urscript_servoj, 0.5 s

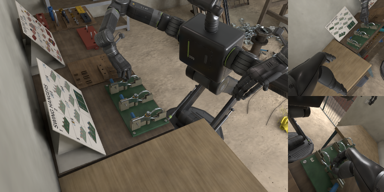R joints 129 53 -118 100 139 -66 -67, 454 -190 79, -1 -1 -100, -17 99 -1, 3, tips 15 39 124, 24 56 126, 5 57 125, -10 43 56, -22 42 51. L joints 127 81 -55 108 114 -108 12, 326 366 311, 0 0 -100, -87 49 0, 96, tips 15 12 123, 21 -106 124, 4 -106 125, -13 -107 122, -28 -104 102. Torso joints 172. Base. Camera 999 546 861, -48 -52 -71, -75 67 2
servoj([2.2477, 0.9310, -2.0520, 1.7487, 2.4304, -1.1546, -1.1637]) # right
rq_move(247) # right
set_thumb([0.015, 0.039, 0.124]) # right
set_index([0.024, 0.056, 0.126]) # right
set_middle([0.005, 0.057, 0.125]) # right
set_ring([-0.010, 0.043, 0.056]) # right
set_little([-0.022, 0.042, 0.051]) # right
servoj([2.2163, 1.4065, -0.9540, 1.8905, 1.9966, -1.8935, 0.2017]) # left
rq_move(0) # left
set_thumb([0.015, 0.012, 0.123]) # left
set_index([0.021, -0.106, 0.124]) # left
set_middle([0.004, -0.106, 0.125]) # left
set_ring([-0.013, -0.107, 0.122]) # left
set_little([-0.028, -0.104, 0.102]) # left
set_torso([0.172])
set_base([0.000, 0.000, 0.0000])

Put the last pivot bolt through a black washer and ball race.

servoj([2.5367, 1.0474, -2.3039, 2.1126, 1.8538, -0.7330, 0.0398]) # right
rq_move(255) # right
set_thumb([0.017, 0.052, 0.119]) # right
set_index([0.022, 0.048, 0.123]) # right
set_middle([0.005, 0.052, 0.122]) # right
set_ring([-0.010, 0.043, 0.055]) # right
set_little([-0.021, 0.041, 0.051]) # right
servoj([2.2175, 1.4048, -0.9532, 1.8894, 1.9959, -1.8945, 0.2019]) # left
set_base([0.000, 0.000, -0.0002])
